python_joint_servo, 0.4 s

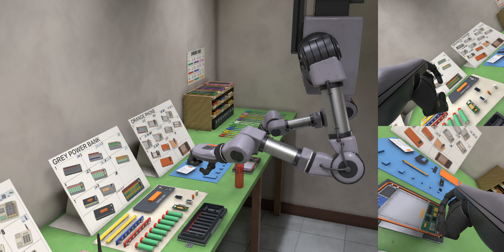R joints -34 13 110 -11 -44 37, 286 -366 32, 0 0 -100, 93 -36 0, 0, tips 14 39 108, 21 53 109, 5 44 68, -12 41 60, -27 39 54. L joints -21 15 129 36 -42 -22, 428 230 203, 45 -21 -87, -79 36 -50, 10, tips 16 -29 108, 22 -64 110, 5 -43 74, -11 -40 66, -27 -37 59. Torso joints 682. Base. Camera 144 1484 758, 23 -93 -30, -97 -23 -2
right.servo_j([-0.588, 0.235, 1.924, -0.187, -0.766, 0.653])
right.gripper.move(0.000)
right.move_thumb(0.014, 0.039, 0.108)
right.move_index(0.021, 0.053, 0.109)
right.move_middle(0.005, 0.044, 0.068)
right.move_ring(-0.012, 0.041, 0.060)
right.move_little(-0.027, 0.039, 0.054)
left.servo_j([-0.374, 0.260, 2.255, 0.622, -0.737, -0.382])
left.gripper.move(0.010)
left.move_thumb(0.016, -0.029, 0.108)
left.move_index(0.022, -0.064, 0.110)
left.move_middle(0.005, -0.043, 0.074)
left.move_ring(-0.011, -0.040, 0.066)
left.move_little(-0.027, -0.037, 0.059)
torso.move(0.682)
base.move(0.000, 0.000, 0.000)

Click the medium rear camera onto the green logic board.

right.servo_j([-0.456, 0.142, 1.876, -0.416, -1.008, 1.017])
right.gripper.move(0.007)
right.move_thumb(0.014, 0.031, 0.109)
right.move_index(0.022, 0.061, 0.110)
right.move_middle(0.005, 0.043, 0.075)
right.move_ring(-0.012, 0.040, 0.065)
right.move_little(-0.027, 0.038, 0.059)
left.gripper.move(0.011)
left.move_thumb(0.015, -0.028, 0.108)
left.move_index(0.023, -0.064, 0.110)
left.move_ring(-0.012, -0.040, 0.065)
left.move_little(-0.027, -0.038, 0.059)
